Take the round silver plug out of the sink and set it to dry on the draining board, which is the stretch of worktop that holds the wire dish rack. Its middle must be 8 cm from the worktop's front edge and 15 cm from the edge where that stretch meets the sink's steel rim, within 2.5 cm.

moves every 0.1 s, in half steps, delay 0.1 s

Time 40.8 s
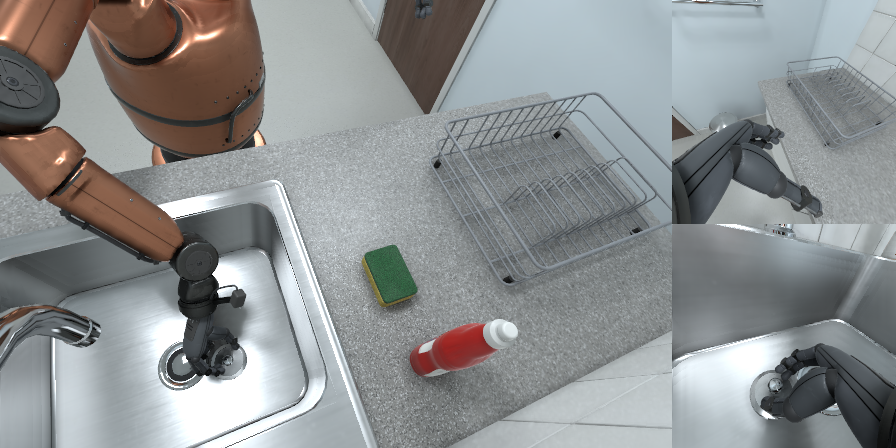C561 R472674268554581478445514417032t512517604i520562605m505562606r492534555e413579325 L544578407498566424413462469081t513510603i518411604m503411605r489410602e475502483

R502506500i500495500m500494500
Rt500505500i500495500m500494500
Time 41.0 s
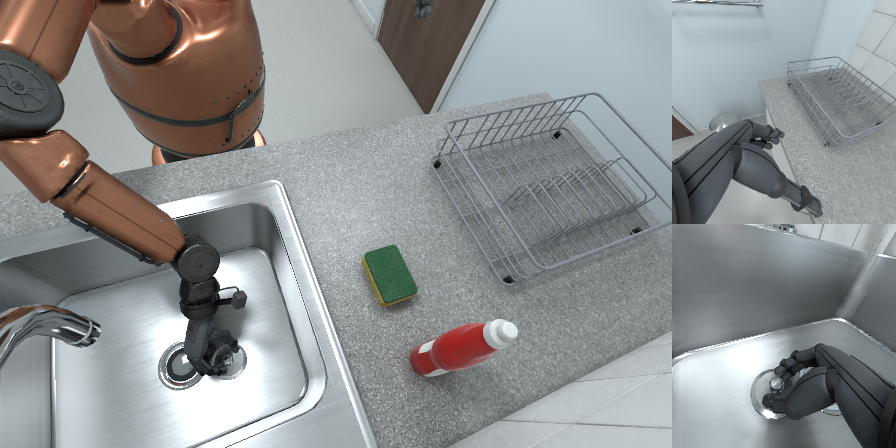C561 R472674268554581478445514417023t513521604i520558605m505557606r492534555e413580325 L544578407498566424413462469081t513510603i518411604m503411605r489410602e475502483

Rt500504500i500495500m500494500
Rt500504500i500495500m500494500
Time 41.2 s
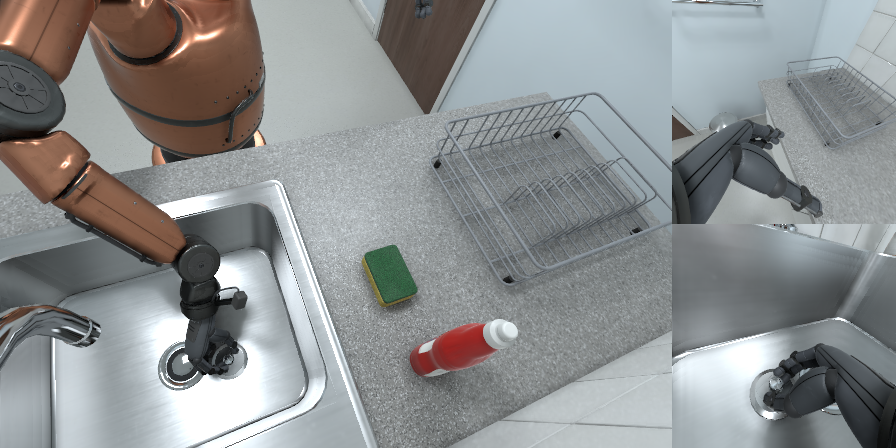C561 R472675268554581478445514417018t513524605i520555605m505554606r492534555e413580325 L544578407498566424413462469081t513510603i518411604m503411605r489410602e475502483

Rt500499500i500494500m500499499
Ri500494500
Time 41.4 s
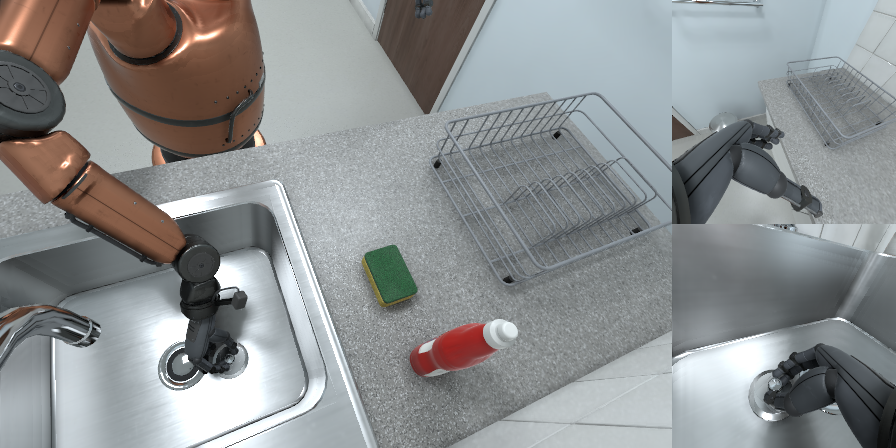C561 R472675268554581478445514417017t513523605i520553606m506553606r492534555e413580325 L544578407498566424413462469081t513510603i518411604m503411605r489410602e475502483

Rt500504499i500499499m500497498
Rt501508498i499499499m500495499r500500498
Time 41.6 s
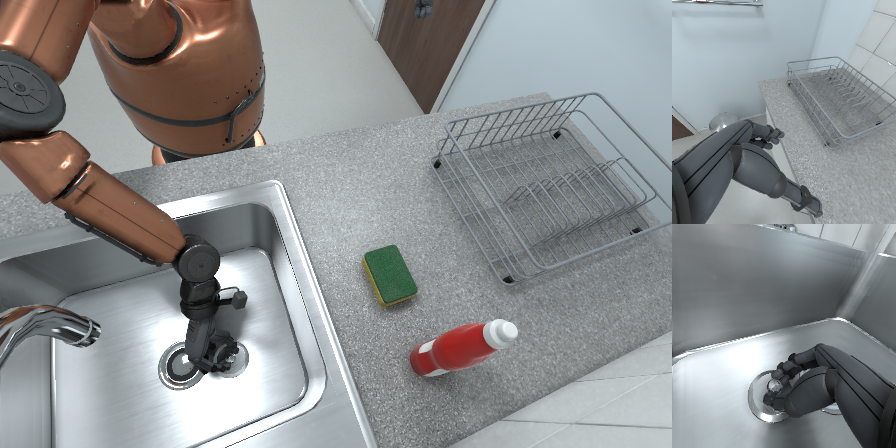C561 R472675268554581478445514417017t512522605i520551606m505552605r492534555e413580325 L544578407498566424413462469081t513510603i518411604m503411605r489410602e475502483

Ri499500499
Rt501506499m500497500r500500497
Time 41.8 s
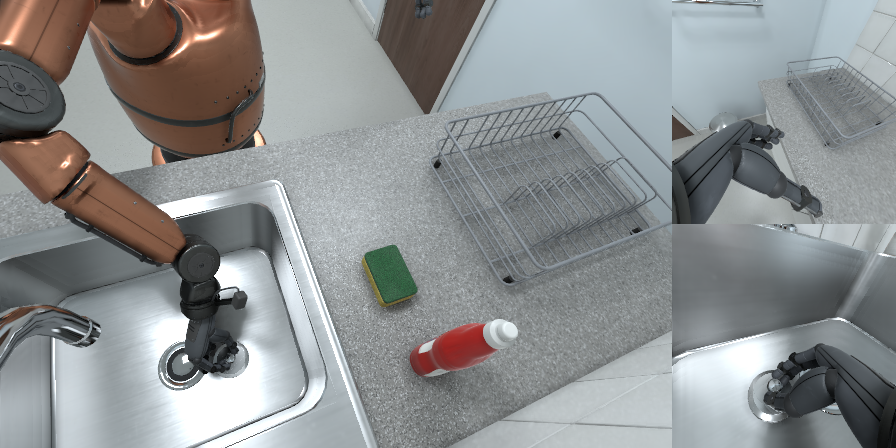C561 R472675268554581478445514417016t513524604i520552605m506552605r492534554e413580325 L544578407498566424413462469081t513510603i518411604m503411605r489410602e475502483

R500498500
R500494500r500501498
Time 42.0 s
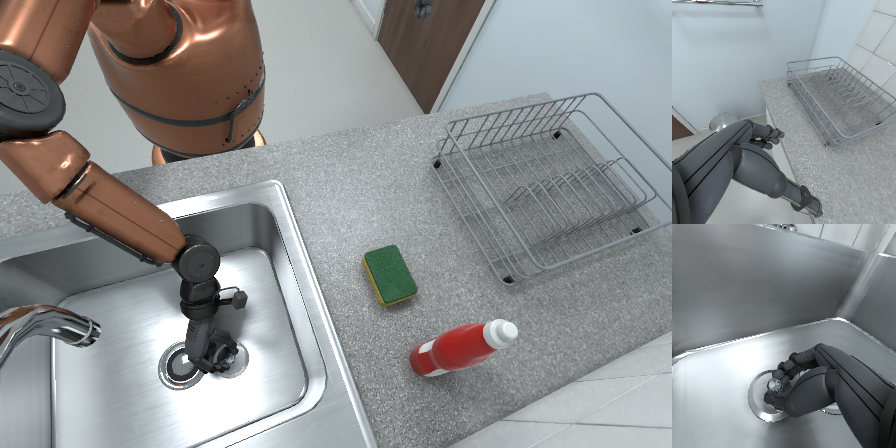C561 R472675268554581478445514417016t513524604i520553605m506552606r492534553e413580325 L544578407498566424413462469081t513510603i518411604m503411605r489410602e475502483

R500488500
R500476500e494482500
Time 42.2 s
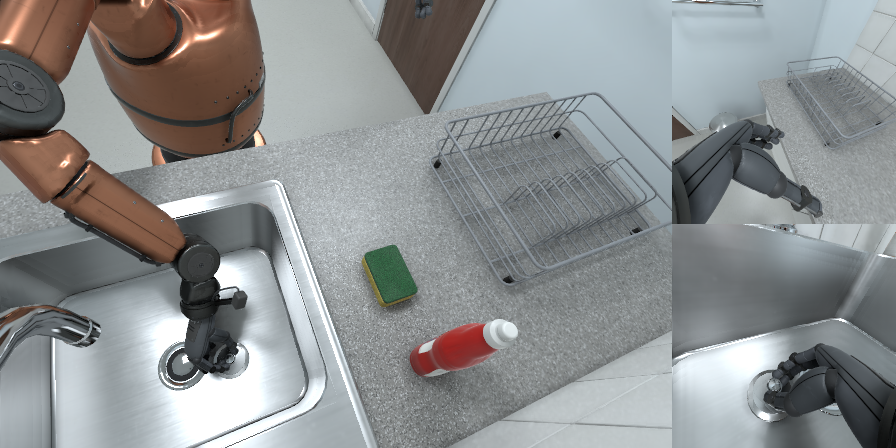C561 R472673268554581478445514417016t513524605i520553605m506552606r492535552e413579325 L544578407498566424413462469081t513510603i518411604m503411605r489410602e475502483

R500464502e492474500
R500456502e487468501
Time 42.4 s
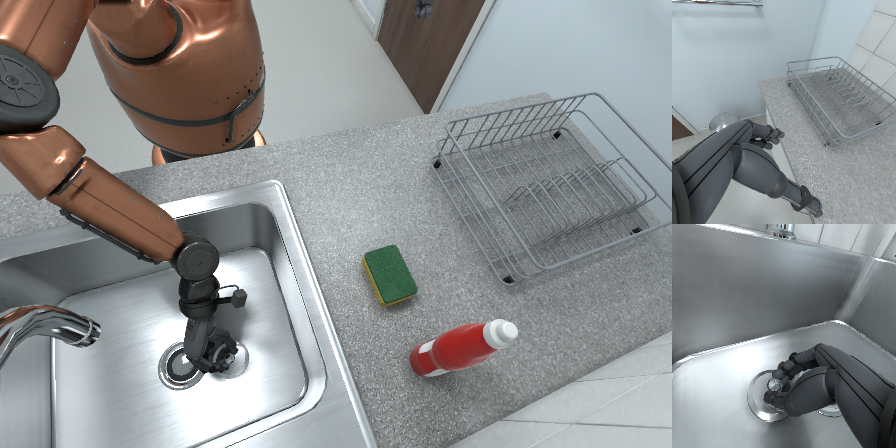C561 R472670268554581478445514417016t513524605i520553605m506552606r492535551e412576325 L544579407498566425413462469081t513510603i518411604m503411605r489410602e475502483

R500456500t500505499m499496498r500500499e493462502
R498464500e500468502
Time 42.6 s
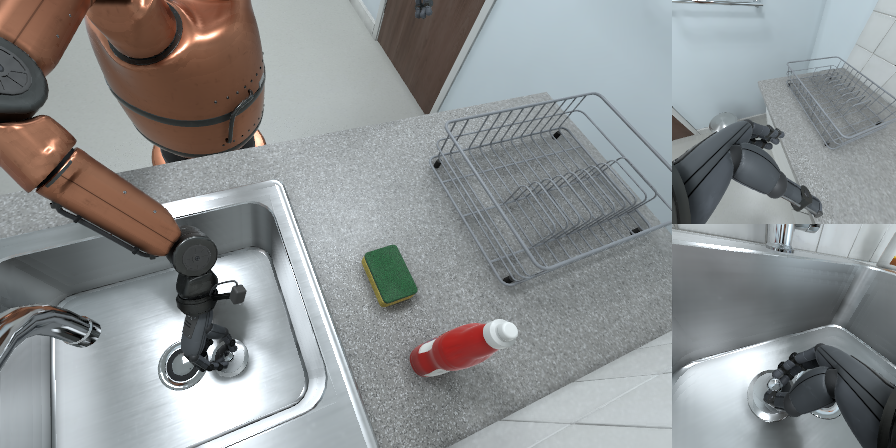C561 R472665268554581478445514417016t513524605i520553605m506552606r492535551e411572325 L544578407498565424413462469081t513510603i518411604m503411605r489410602e475502483

R500476500t500506499e498482501
Ri500498499
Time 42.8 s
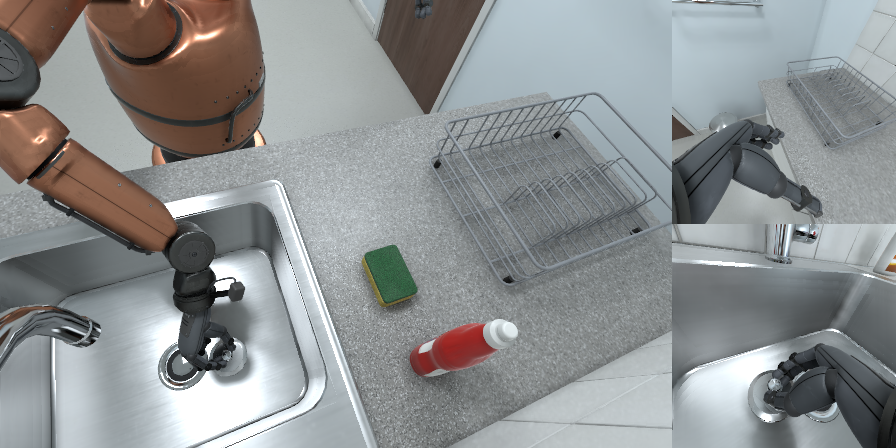C561 R472663268554581478445514417016t513524605i520553605m505551605r492535551e411570325 L544579407498566425413462469081t513510603i518411604m503411605r489410602e475502483

hold
Ri500497499
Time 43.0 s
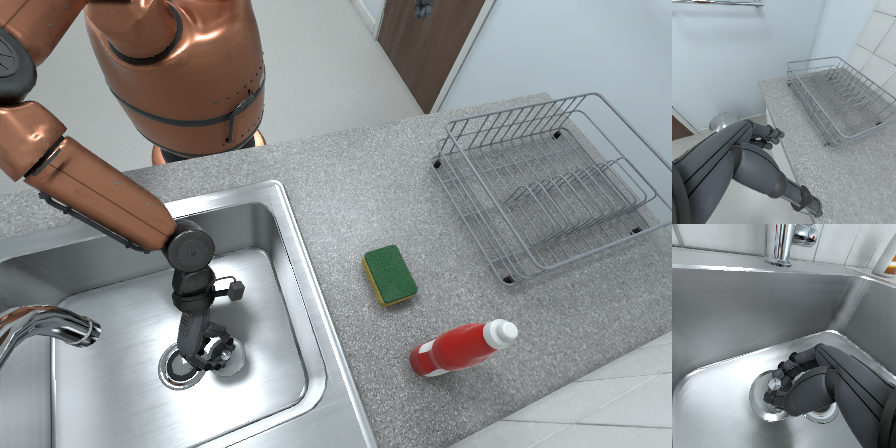C561 R472662268554581478445514417015t513525605i520553605m505551605r492535551e411570325 L544578407498566424413462469081t513510603i518411604m503411605r489410602e475502483

Rr500500499
R500494502t499505499
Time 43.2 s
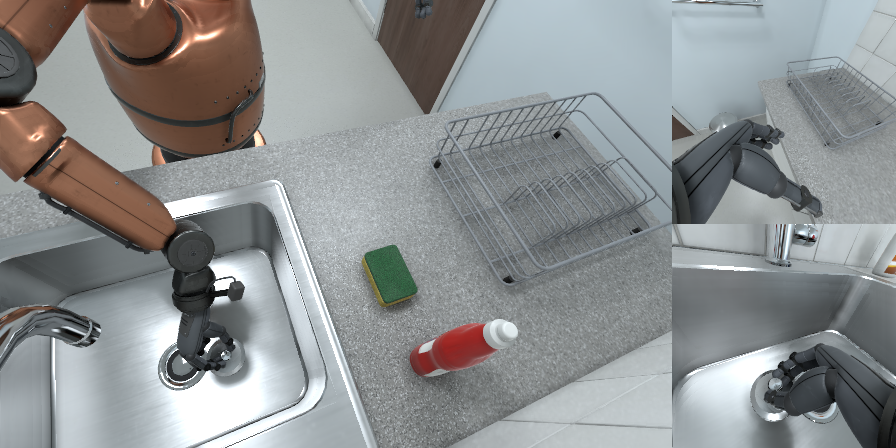C561 R472662268554581478445514417015t513525605i520553605m505551605r492535550e411570325 L544578407498566424413462469081t513510603i518411604m503411605r489410602e475502483

R502472509
R506448516
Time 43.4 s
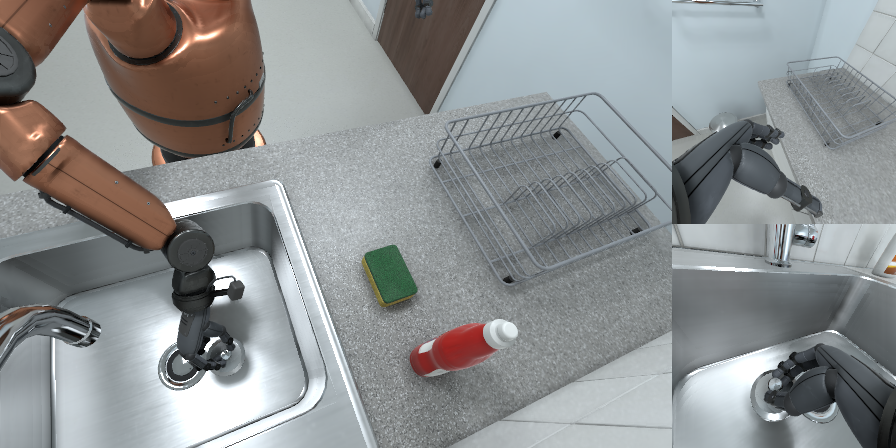C561 R472660268554581478445514417015t512524605i520553605m505551605r492535550e411568326 L544578407498566425413462469081t513510603i518411604m503411605r489410602e475502483

R514424526
R522410537500498500500
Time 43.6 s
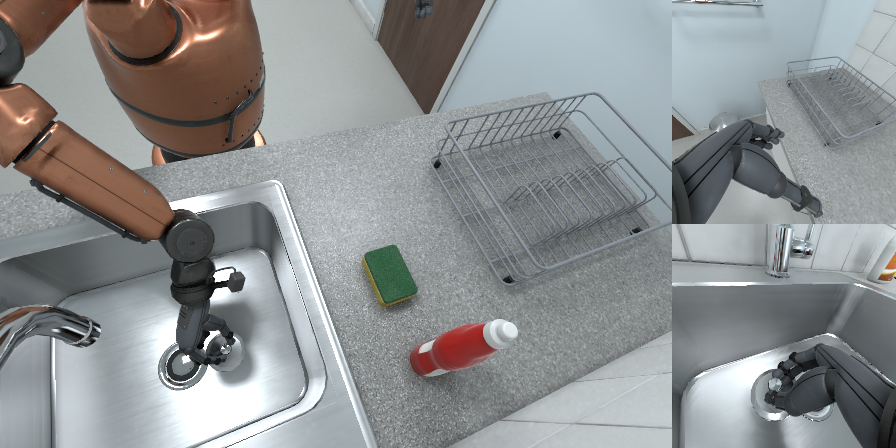C561 R474650272554581478446514417015t512524605i520552605m505551605r492535550e411561327 L544578407498566425413462469081t513510603i518411604m503411605r489410602e475502483

R527406546500496502500e500422523
R531410556500494500500
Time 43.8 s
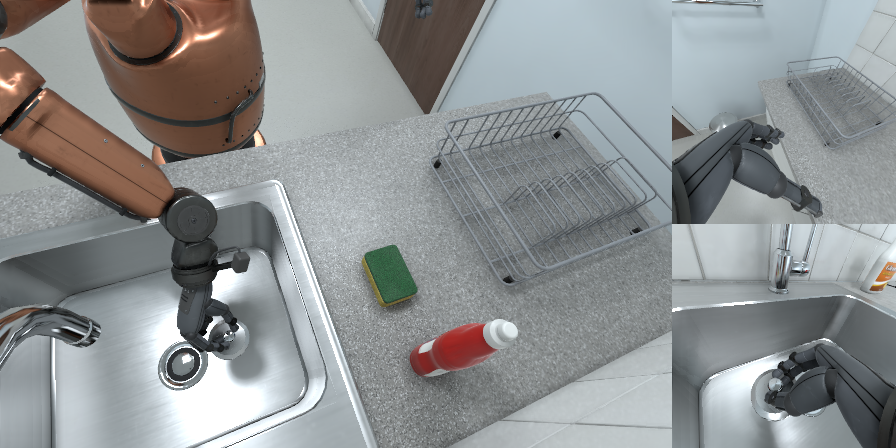C561 R477642276554581478447514417015t512524605i520552605m505551605r492535550e411552329 L544579407498566425413462469081t513510603i518411604m503411605r489410602e475502483

R533418564500494500500t501506499
R538426570500494500500
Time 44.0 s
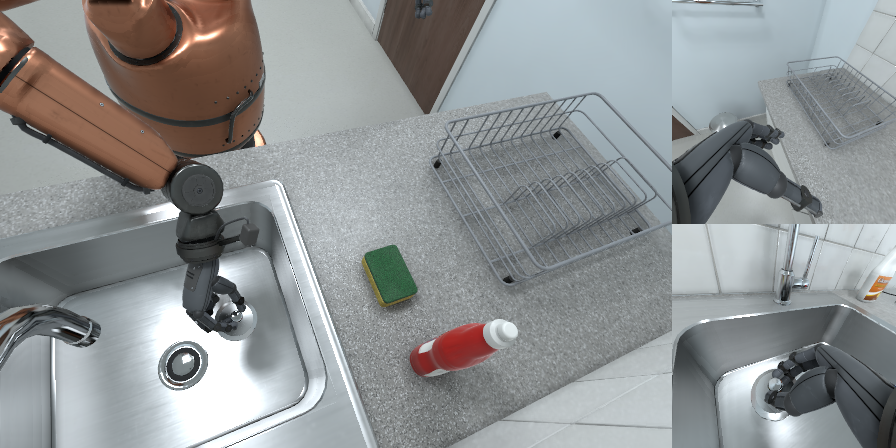C561 R481631285555581480449514415015t512525605i520552605m505551605r492535550e411544332 L544578407498566425413462469081t513510603i518411604m503411605r489410602e475502483

R542434577500492500500
R545442582500492500500e516456525
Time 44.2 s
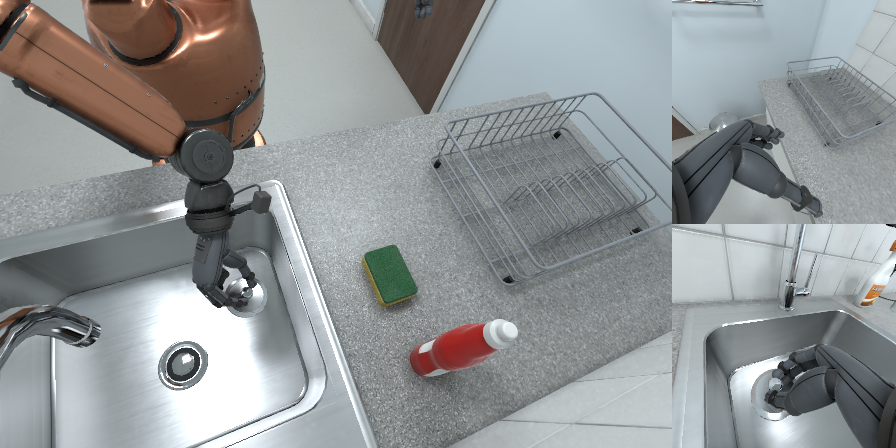C561 R485626291556581481451514414014t512525605i520553605m505551605r492535550e413538336 L544578407498566424413462469081t513510603i518411604m503411605r489410602e475502483

R548452587500492500500e520468520
R549460589502492500500e527474517
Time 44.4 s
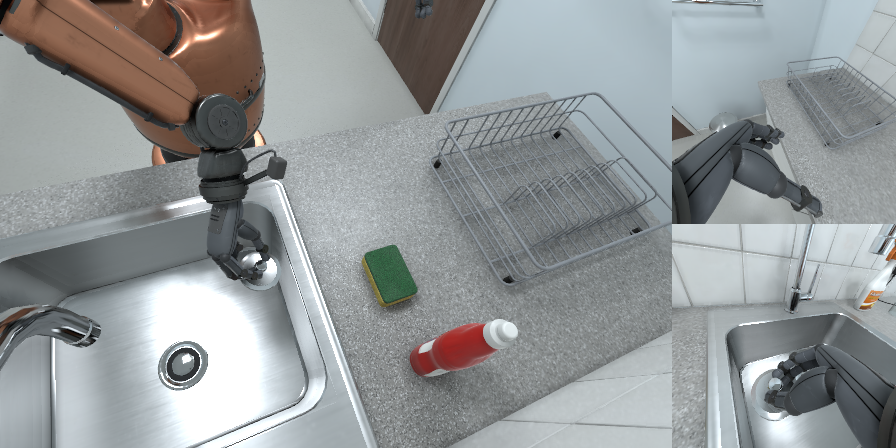C561 R490621300556581482453513413014t512525605i520553605m505551605r492535550e415534338 L544578407498566424413462469081t513510603i518411604m503411605r489410602e475502483

R551468590502492500500e533482515
R553474592500492500500e538490512
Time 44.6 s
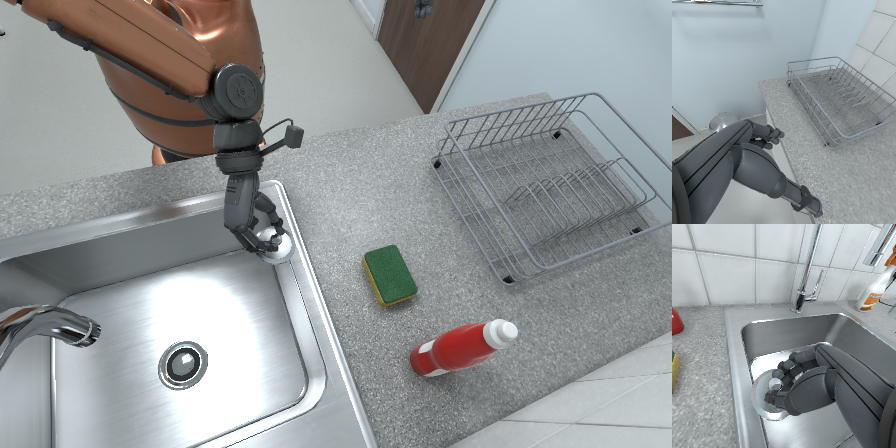C561 R495617310557581485456514411014t512525605i520553605m505551605r492535550e419532340 L544578407498566424413462469081t513510603i518411604m503411605r489410602e475502483

R552482594500492500500e546498508
R552488596500492500500e552506505
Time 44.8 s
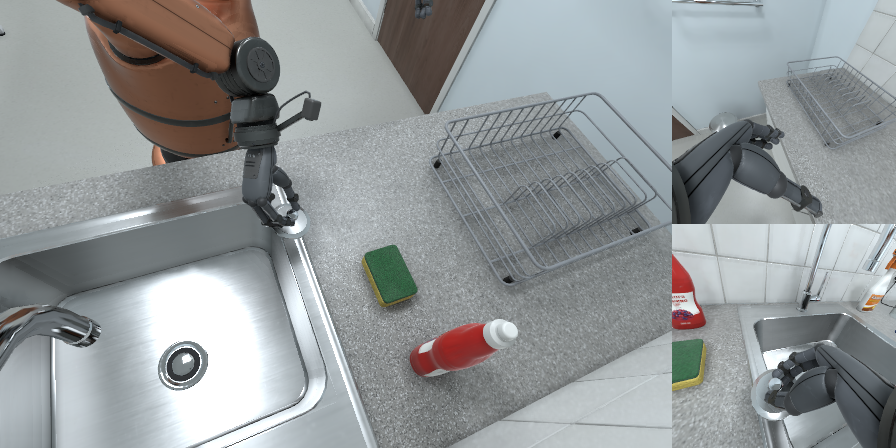C561 R502615323557581487459514410014t512525605i520553605m505551605r492535550e423532341 L544578407498566424413462469081t513510603i518411604m503411605r489410602e475502483

R554496595500492500500e559514503
R554502595500492500500e567522505
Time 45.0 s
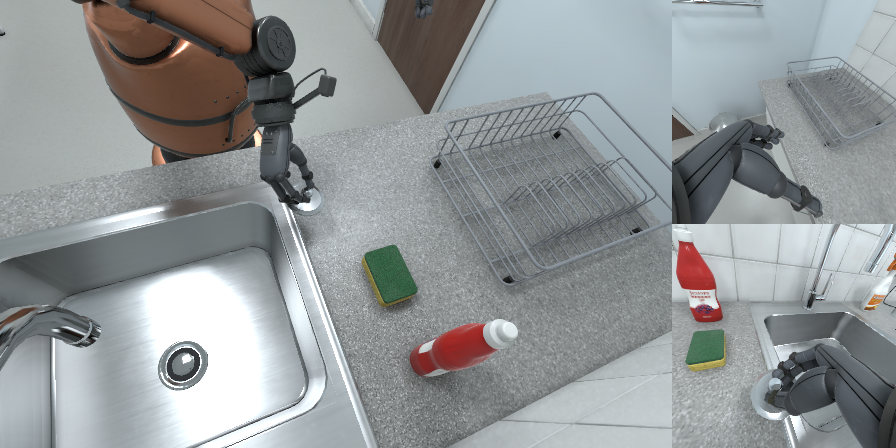C561 R508615333557581488462514409014t512525605i520553605m505551605r492535550e429533341 L544578407498566424413462469081t513510603i518411604m503411605r489410602e475502483

R554508595500494500500e573526506
R552514594500494500500e578532512
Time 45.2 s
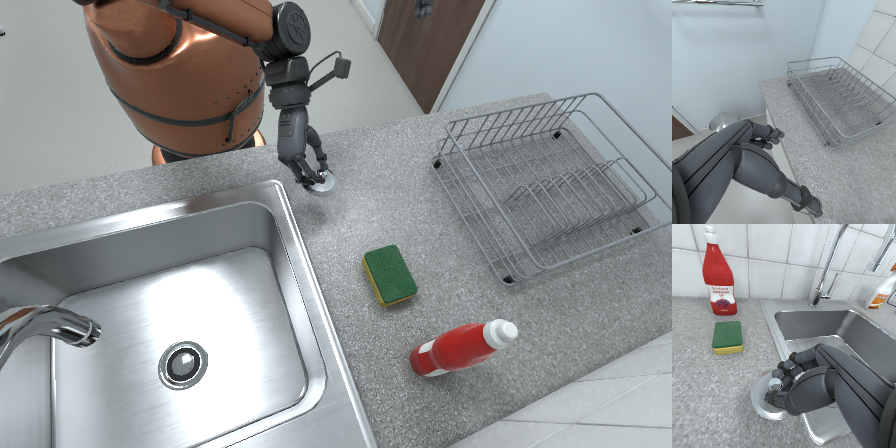C561 R513615341557581489463514408014t512525605i520553605m505551605r492535550e437536342 L544579407498566425413462469081t513510603i518411604m503411605r489410602e475502483

R548520587e579536514
R544526579500496500500
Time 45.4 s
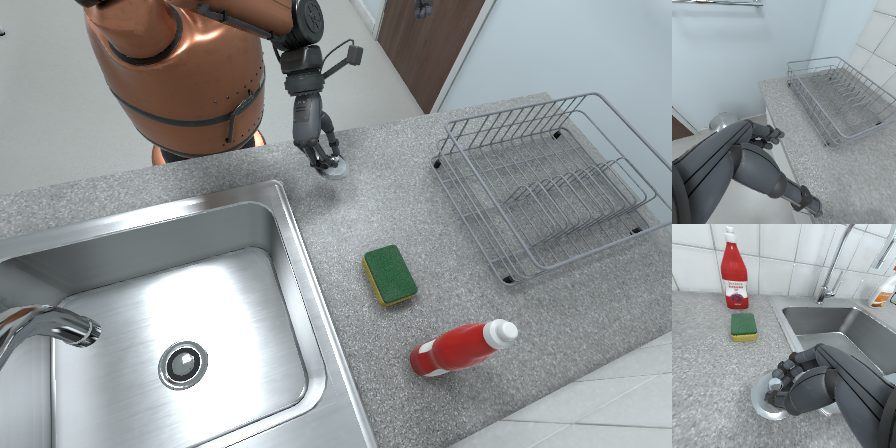C561 R518618351557581490465513407014t512525605i520553605m505551605r492535550e446540343 L545578407498566425413462469081t513510603i518411604m503411605r489410602e475502483

R537530565
R528532553t502506498m500496498
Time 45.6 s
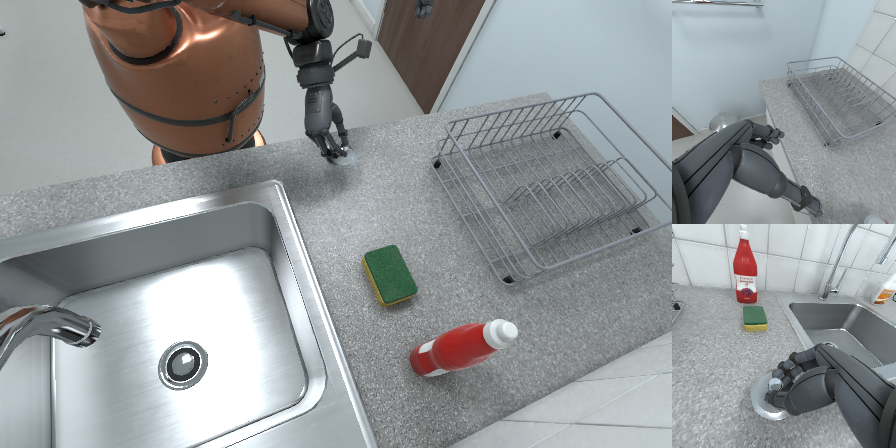C561 R522621358557581491466513407014t512525605i520553605m505551605r492535550e453543346 L545578407498566424413462469081t513510603i518411604m503411605r489410602e475502483

R521530538500500498500
R514530524
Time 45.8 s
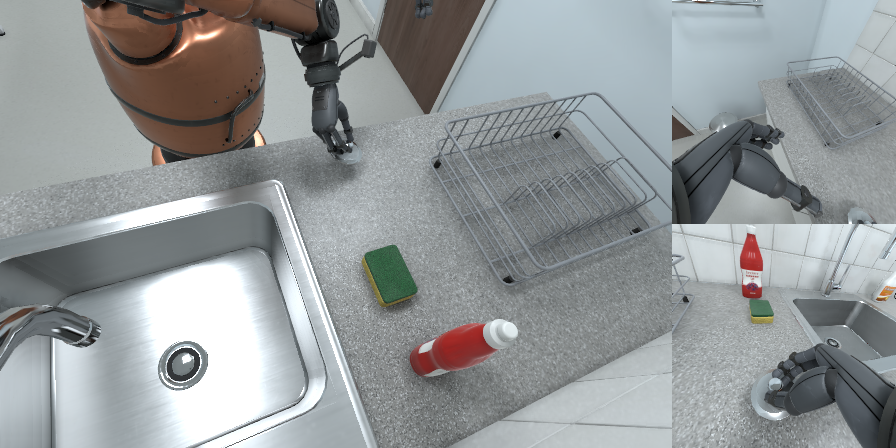C561 R525625363558581491466514407014t513525605i520553605m505550604r492535550e458547347 L545579407498566424413462469081t513510603i518411604m503411605r489410602e475502483

R507524512
R501514504m500498499
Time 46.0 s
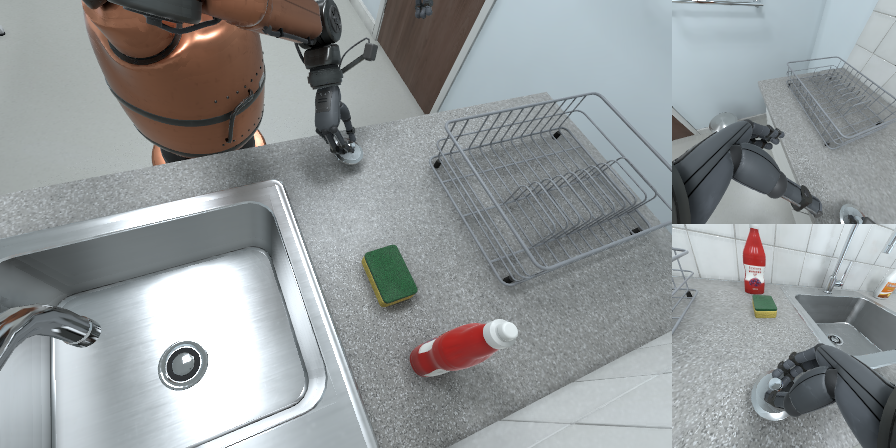C561 R526627364558581491466514407014t513525604i520553605m505550604r492535550e461549348 L545579407498566425413462469081t513510603i518411604m503411605r489410602e475502483

R500506502
hold
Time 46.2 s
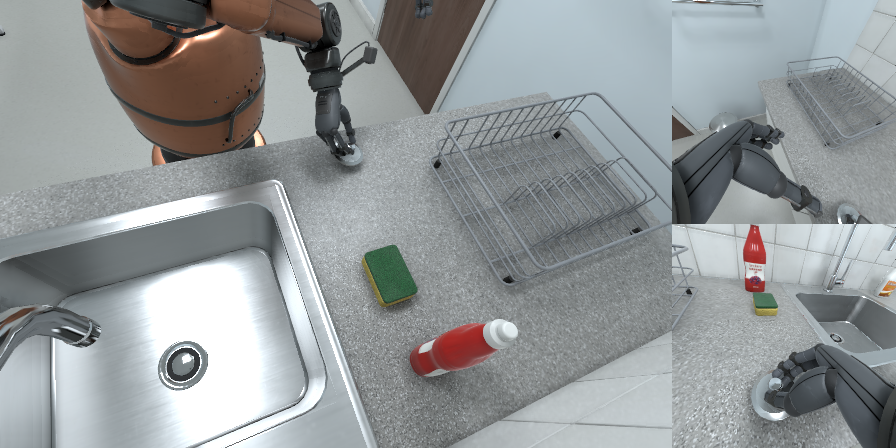C561 R526628365558581491466514407014t513525604i520553605m505550604r492535550e461550348 L544578407498566424413462469081t513510603i518411604m503411605r489410602e475502483

Rt500504499m501499500
hold
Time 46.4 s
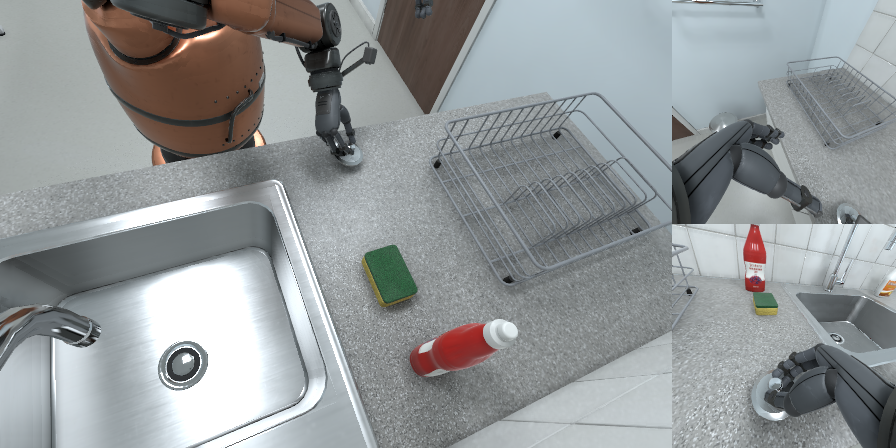C561 R526628365558581491466514407014t513525604i520553605m505550604r492535550e461550348 L545578407498566424413462469081t513510603i518411604m503411605r489410602e475502483

R498500500r500500501
R500508500
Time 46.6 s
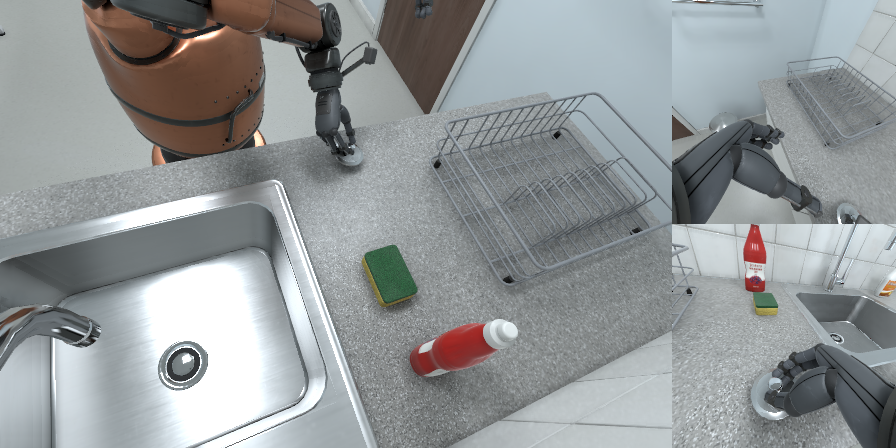C561 R526629364558581491466514407014t513524604i520553605m506550605r492535550e461550348 L544578407498566424413462469081t513510603i518411604m503411605r489410602e475502483

R502516500
R503518503e507520498
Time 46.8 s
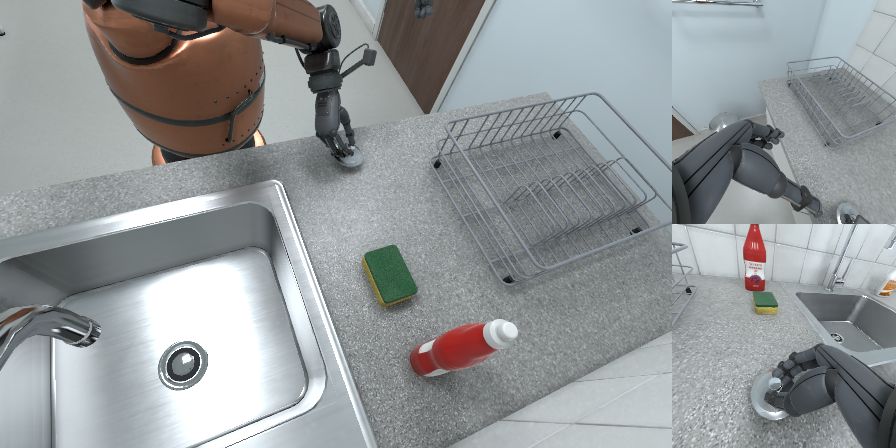C561 R526630364558581491466514407014t513524604i520553605m506550605r492535550e462551348 L544578407498566424413462469081t513510603i518411604m503411605r489410602e475502483

R501516502
R500512500
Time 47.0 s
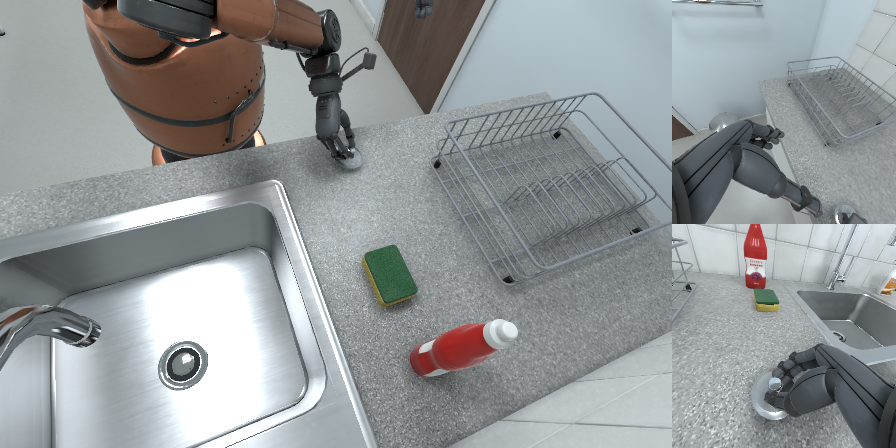C561 R526632365558581491466514407014t512525604i520553605m506550605r492535551e462553348 L545579407498566425413462469081t513510603i518411604m503411605r489410602e475502483

R500508500
hold
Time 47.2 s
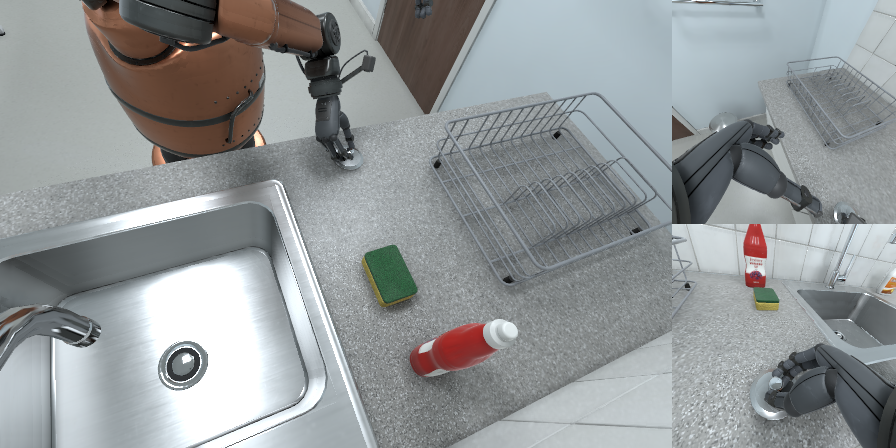C561 R526633365558581491466514407014t512525604i520553605m506550605r492535551e463553348 L544578407498566424413462469081t513510603i518411604m503411605r489410602e475502483

R502502500
hold
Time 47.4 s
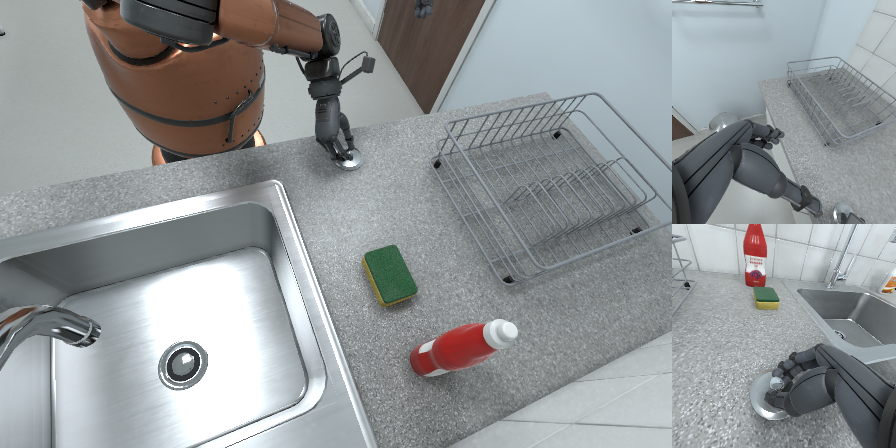C561 R526633365558581491466514407014t512525604i520553605m506550605r492535551e463554348 L544578407498566424413462469081t513510603i518411604m503411605r489410602e475502483

hold
Ri499498500
Rt500501500i500499500
Rt500499500i500501500m500501500
Rt500496500i500503500m500503500
Rt500495500i500505500m500506500
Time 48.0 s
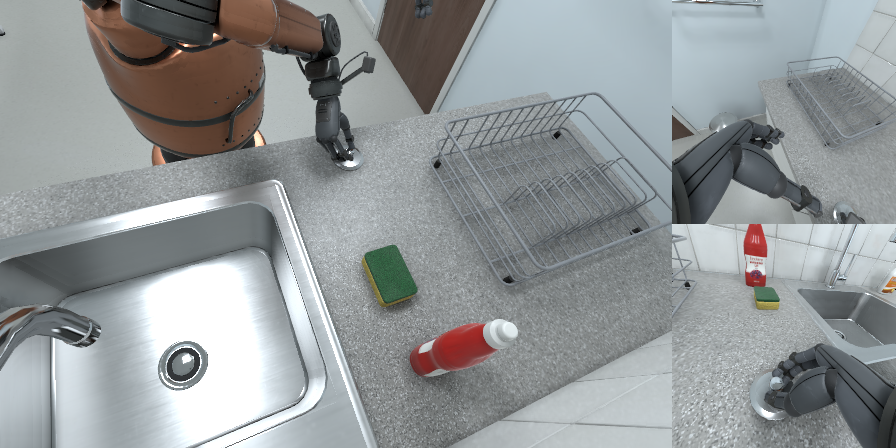C561 R526633365558581491466514407017t512523604i520555605m506550604r492535551e463554348 L544578407498566424413462469081t513510603i518411604m503411605r489410602e475502483

Rt500490500i500510500m500515501r500499502
Rt500493500i500508500m500517501r500499503
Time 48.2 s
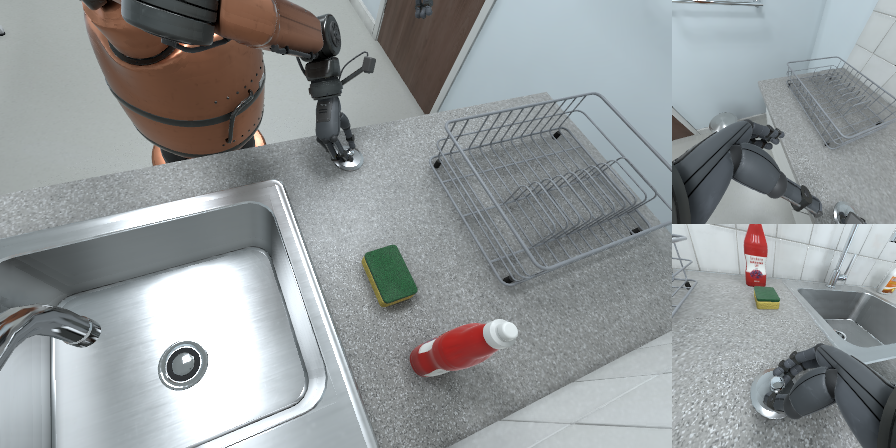C561 R526633365558581491466514407024t512520604i520558606m506554604r492535551e463554348 L545578407498566424413462469081t513510603i518411604m503411605r489410602e475502483

Rm499517501r500499504
Rm499514501
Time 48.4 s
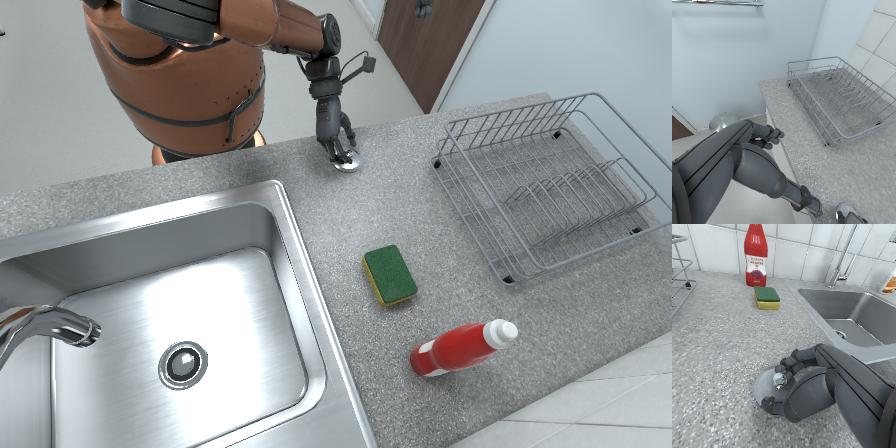C561 R526633365558581491466514407035t512515604i520564606m506563604r492534554e463554348 L544578408498565424413462469081t513510603i518411604m503411605r489410602e475502483

Rm499511501r500500502
R497500497t501495500i500505500m499515501
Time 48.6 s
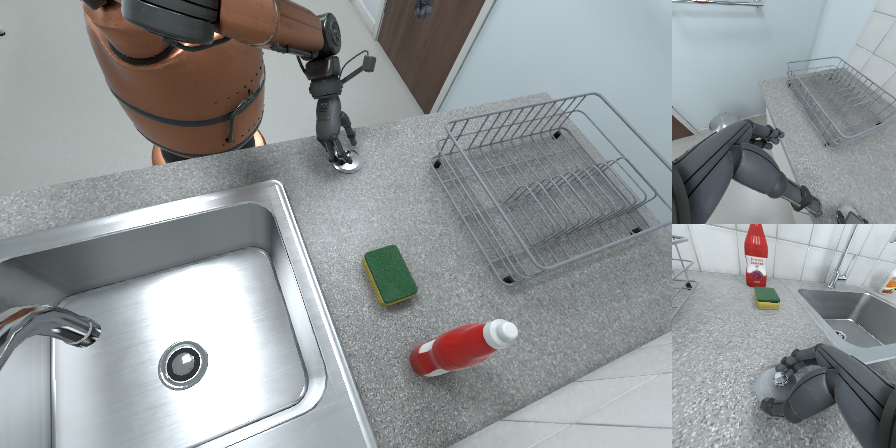C561 R526633365558581491466514407037t512515604i520564606m505565604r492534555e463553348 L545578408498565424413462469081t513510603i518411604m503411605r489410602e475502483

R492486498t501483500i500517500m499528499
R485468500t501478500i499523500m498538496
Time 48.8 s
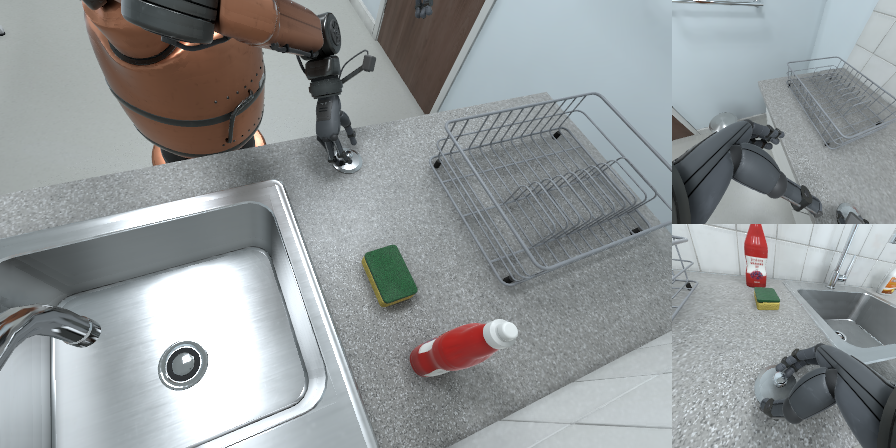C561 R526632365558581491466514407050t513510605i520569606m505577605r492534555e462552348 L545579407498566424413462469081t513510603i518411604m503411605r489410602e475502483

R476448504t500481499m500523497
R467436506t500488498m501503501
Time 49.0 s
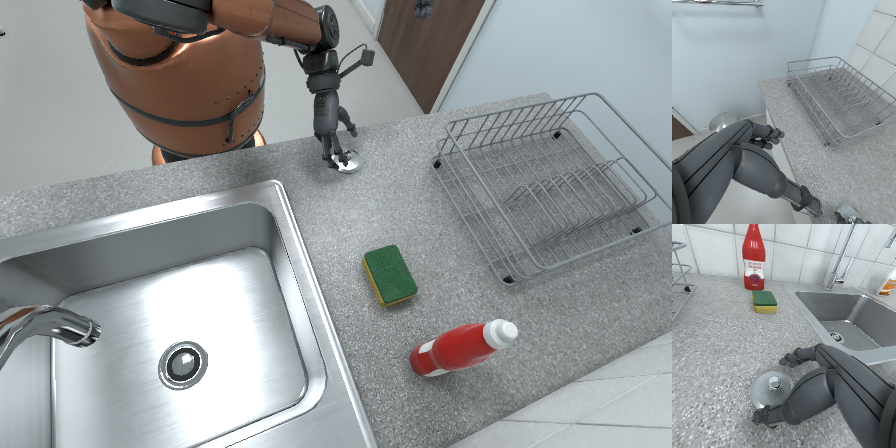C561 R523626365558581491466514407081t513495605i520585605m504599602r492534555e460548348 L545579407498566425413462469081t513510603i518411604m503411605r489410602e475502483

R459434506i500504499m501491503e457448497
R455438507t500497499m501491503e455450497
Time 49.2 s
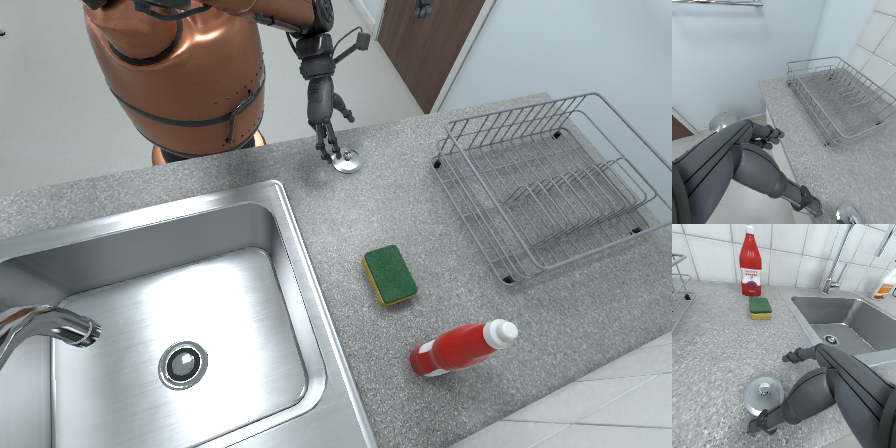C561 R519619366558581491466514407081t513491603i519587605m505595604r492534555e455542348 L544578407498565424413462469081t513510603i518411604m503411605r489410602e475502483

R455448507e458454502
R459456506e462458505
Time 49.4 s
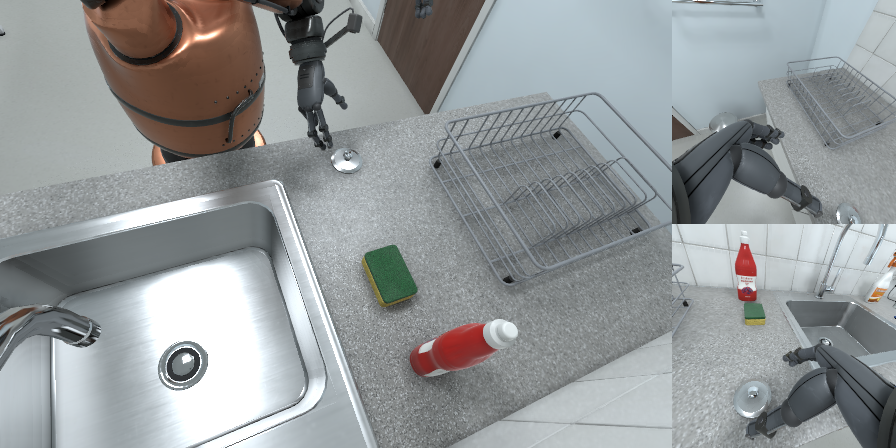C561 R514613367558581491466514407081t513490603i520589604m505591605r492534555e450537348 L544578407498565424413462469081t513510603i518411604m503411605r489410602e475502483

R467468506
R476476504
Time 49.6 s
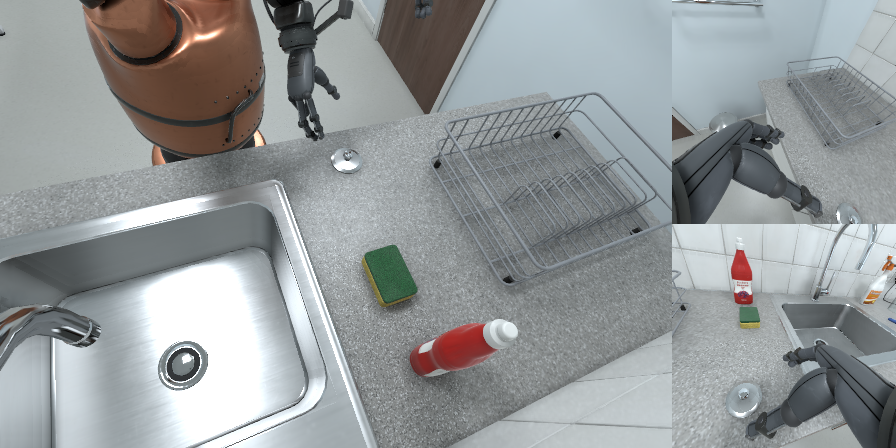C561 R510610367558581491466514407081t513490603i520589604m505590605r492534555e447533348 L544578407498565424413462469081t513510603i518411604m503411605r489410602e475502483

R487488503
R496496501
